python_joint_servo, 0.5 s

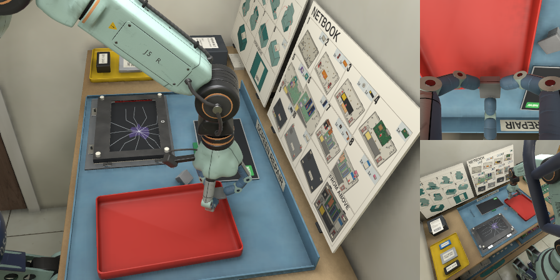R joints 14 22 95 4 48 -70, 500 -128 54, 7 -1 -100, 59 80 3, 29, tips 0 -25 132, 21 12 133, -16 10 131. Torso joints 149. Base. Camera 297 -645 662, 25 73 -64, 96 -28 6
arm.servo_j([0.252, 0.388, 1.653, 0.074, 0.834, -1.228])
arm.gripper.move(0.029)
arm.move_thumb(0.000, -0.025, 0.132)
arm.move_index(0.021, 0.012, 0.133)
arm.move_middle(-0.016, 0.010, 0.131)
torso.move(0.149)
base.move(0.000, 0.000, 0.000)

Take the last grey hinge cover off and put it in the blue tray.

arm.servo_j([0.344, 0.651, 1.251, 0.092, 0.970, -1.319])
arm.gripper.move(0.014)
arm.move_thumb(0.000, -0.011, 0.124)
arm.move_index(0.003, 0.000, 0.119)
arm.move_middle(-0.004, 0.003, 0.124)
